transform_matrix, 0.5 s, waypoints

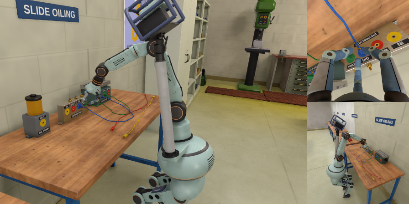R 507 186 108, 46 11 -88, 65 63 42, 28, tips 0 -22 146, 19 11 146, -19 11 147. Base. Camera -528 1111 575, 48 -82 -32, -85 -52 5
matrix: -0.603 0.649 0.465 0.507 0.767 0.632 0.112 0.186 -0.221 0.424 -0.878 0.108; gripper: 0.028; thumb: 0.000 -0.022 0.146; index: 0.019 0.011 0.146; middle: -0.019 0.011 0.147
base: 0.000 0.000 0.000

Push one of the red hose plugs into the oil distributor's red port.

matrix: -0.844 0.421 0.333 0.459 0.499 0.843 0.200 0.189 -0.197 0.335 -0.921 0.119; gripper: 0.027; middle: -0.019 0.012 0.147
